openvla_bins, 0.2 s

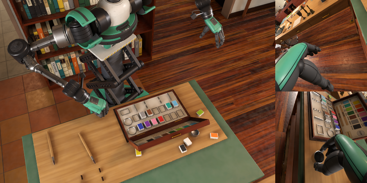R -182 104 1223, -1 61 79, 99 10 -7, 19, tips 15 22 124, 15 69 125, 6 44 73, -10 40 65, -21 39 59. L 407 -286 1397, 1 62 79, -73 -54 43, 96, tips 15 12 123, 21 -106 124, 4 -106 125, -13 -107 122, -28 -104 102. Base. Camera 1075, 0 -61 -79

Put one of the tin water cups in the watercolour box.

138 117 105 128 129 129 9 128 132 127 129 124 126 128 128 127 128 128 127 128 128 126 128 128 128 128 128 128 255 128 128 128 128 128 128 128 128 128 128 128 128 128 128 128 128 128 128
